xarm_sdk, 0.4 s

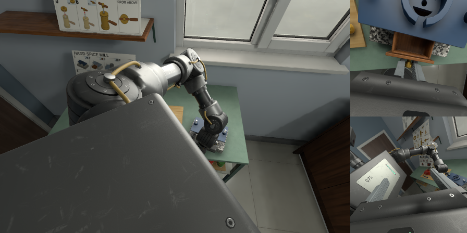R 362 -102 602, -37 93 -7, 88 32 -36, 110. L 396 290 59, 19 15 -97, 60 -80 0, 18. Head 60 54. Camera 88 63 823, 30 51 -81, 86 -51 0
right.set_servo_cartesian([362.3, -102.2, 601.8, -101.0, -68.5, 32.1])
right.set_gripper_position(850)
left.set_servo_cartesian([395.6, 289.9, 58.6, -180.0, -14.0, 36.7])
left.set_gripper_position(142)
head.move(59.5, 53.9)

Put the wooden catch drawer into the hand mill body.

right.set_servo_cartesian([362.1, -102.4, 601.9, -101.0, -68.5, 31.9])
left.set_servo_cartesian([420.9, 310.1, 57.8, -180.4, -14.3, 36.4])
left.set_gripper_position(64)
